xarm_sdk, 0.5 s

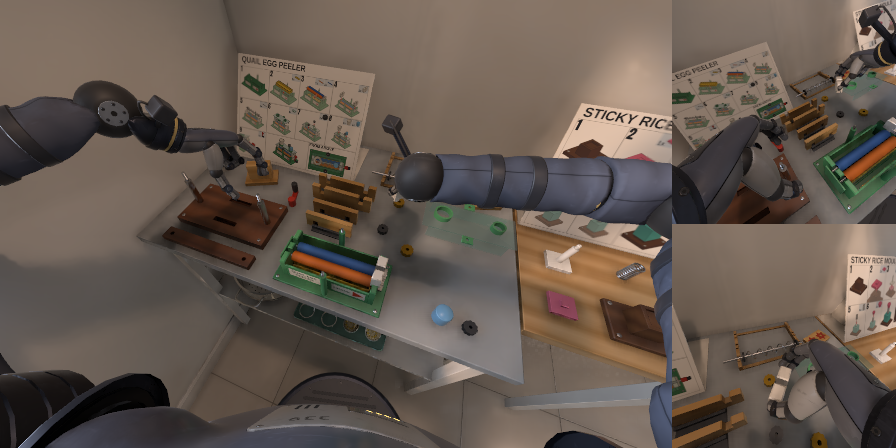R 570 -105 130, 41 29 -86, 58 -81 0, 50, tips 15 13 124, 24 79 125, 6 79 125, -10 43 56, -22 42 51. L 484 228 194, -17 -39 -91, -91 42 0, 64, tips 15 -7 124, 24 -86 125, 7 -86 126, -10 -40 66, -22 -39 59. Base. Head 6 52. Camera 125 8 543, 61 7 -79, 11 -99 0
right.set_servo_cartesian([570.1, -105.4, 129.9, 179.9, -30.2, 35.6])
right.set_gripper_position(447)
right.move_thumb(15.3, 13.1, 124.4)
right.move_index(23.6, 78.6, 125.2)
right.move_middle(6.1, 78.5, 125.2)
right.move_ring(-10.1, 43.3, 55.6)
right.move_little(-21.7, 41.6, 51.0)
left.set_servo_cartesian([483.5, 227.8, 193.7, -179.7, -25.1, -114.8])
left.set_gripper_position(570)
left.move_thumb(15.3, -6.9, 124.5)
left.move_index(23.5, -86.2, 125.4)
left.move_middle(6.5, -86.4, 125.5)
left.move_ring(-9.8, -40.3, 65.7)
left.move_little(-21.7, -39.1, 59.3)
base.move(0.0, 0.0, 0.0)
head.move(6.3, 52.3)

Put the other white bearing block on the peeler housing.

right.set_servo_cartesian([506.4, -1.5, 145.3, 179.9, -30.0, 52.7])
right.set_gripper_position(314)
right.move_thumb(17.0, 35.8, 120.5)
right.move_index(22.5, 66.5, 123.6)
right.move_middle(5.9, 66.3, 122.5)
right.move_ring(-10.2, 43.6, 55.3)
right.move_little(-21.1, 41.1, 51.7)
left.set_servo_cartesian([483.5, 227.6, 192.9, -179.7, -25.1, -114.7])
left.set_gripper_position(572)
left.move_thumb(14.5, -7.1, 124.5)
left.move_index(23.5, -86.4, 125.7)
left.move_middle(6.6, -86.9, 125.6)
left.move_ring(-9.9, -41.1, 65.0)
left.move_little(-21.3, -39.5, 59.0)
